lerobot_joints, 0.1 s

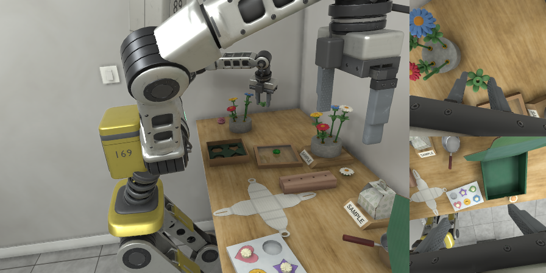R joints 1 141 6 69 139 -111 -9, 323 -461 1243, 0 0 -100, 0 -100 0, 110. L joints 111 59 -108 91 -94 94 75, 485 393 962, 8 24 -97, 73 -68 -11, 37. Torso joints 349. Base. Camera 80 -827 1418, 9 90 -43, 99 -14 -9
{"right_j1.pos": 1.3, "right_j2.pos": 141.3, "right_j3.pos": 5.7, "right_j4.pos": 69.5, "right_j5.pos": 138.5, "right_j6.pos": -110.7, "right_j7.pos": -9.0, "right_grip.pos": 100, "left_j1.pos": 111.1, "left_j2.pos": 59.3, "left_j3.pos": -107.6, "left_j4.pos": 90.7, "left_j5.pos": -94.0, "left_j6.pos": 93.6, "left_j7.pos": 75.4, "left_grip.pos": 34, "t1.pos": 348.7, "forward.pos": 0.0, "left.pos": 0.0, "turn_left.pos": 0.0}

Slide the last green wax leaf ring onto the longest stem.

{"right_j1.pos": 1.3, "right_j2.pos": 141.3, "right_j3.pos": 5.7, "right_j4.pos": 69.4, "right_j5.pos": 138.5, "right_j6.pos": -110.8, "right_j7.pos": -9.1, "right_grip.pos": 100, "left_j1.pos": 118.8, "left_j2.pos": 63.8, "left_j3.pos": -108.9, "left_j4.pos": 97.6, "left_j5.pos": -93.0, "left_j6.pos": 101.6, "left_j7.pos": 77.3, "left_grip.pos": 33, "t1.pos": 348.2, "forward.pos": -0.1, "left.pos": 0.0, "turn_left.pos": 0.0}
